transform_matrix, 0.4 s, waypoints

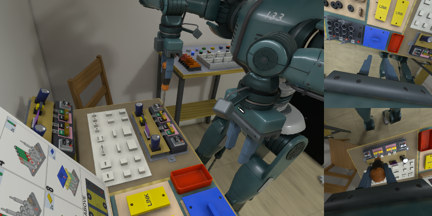R 344 -98 226, 1 -1 -100, 4 100 -1, 32. L 329 275 216, 0 0 -100, 0 -100 0, 34. Base. Camera 609 520 534, -32 -76 -56, -94 35 6
right matrix: -0.999 0.036 0.014 0.344 0.036 0.999 -0.009 -0.098 -0.015 -0.008 -1.000 0.226; gripper: 0.032
left matrix: 1.000 0.005 0.000 0.329 0.005 -1.000 0.002 0.275 0.000 -0.002 -1.000 0.216; gripper: 0.034
base: 0.000 0.000 0.000

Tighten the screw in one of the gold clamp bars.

right matrix: -0.674 -0.738 0.011 0.345 -0.738 0.674 0.009 -0.097 -0.014 -0.002 -1.000 0.226; gripper: 0.020
left matrix: 1.000 0.005 -0.001 0.329 0.005 -1.000 0.001 0.275 -0.001 -0.001 -1.000 0.216
